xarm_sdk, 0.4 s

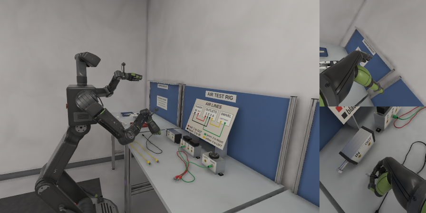R 583 -31 60, 41 58 -71, 31 -82 -49, 2, tips 18 34 106, 18 58 108, 7 44 63, -10 43 56, -22 42 51. L 533 253 514, 93 -33 -18, -35 -93 -9, 96, tips 15 12 123, 21 -106 124, 4 -106 125, -13 -107 122, -28 -104 102. Base. Camera 4 -1231 535, 44 88 -18, 90 -44 4
right.set_servo_cartesian([582.5, -30.8, 60.5, -145.2, -30.8, 1.0])
right.set_gripper_position(15)
right.move_thumb(17.7, 34.4, 106.3)
right.move_index(18.4, 57.8, 107.7)
right.move_middle(6.7, 44.5, 63.2)
right.move_ring(-10.0, 42.8, 56.1)
right.move_little(-21.8, 41.8, 51.3)
left.set_servo_cartesian([532.7, 253.0, 514.4, -153.5, -78.1, -46.4])
left.set_gripper_position(850)
left.move_thumb(15.0, 12.0, 123.1)
left.move_index(21.1, -105.6, 124.2)
left.move_middle(4.0, -106.2, 125.3)
left.move_ring(-12.6, -106.9, 121.5)
left.move_little(-28.2, -104.4, 102.2)
base.move(0.0, 0.0, 0.0)

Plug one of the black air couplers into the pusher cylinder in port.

right.set_servo_cartesian([615.7, -54.4, 33.3, -142.6, -20.3, -16.2])
right.set_gripper_position(0)
right.move_thumb(19.0, 40.5, 104.0)
right.move_index(19.4, 51.7, 104.6)
right.move_ring(-10.1, 43.1, 56.0)
right.move_little(-21.3, 41.3, 52.0)
left.set_servo_cartesian([532.7, 252.9, 514.4, -153.3, -78.1, -46.7])
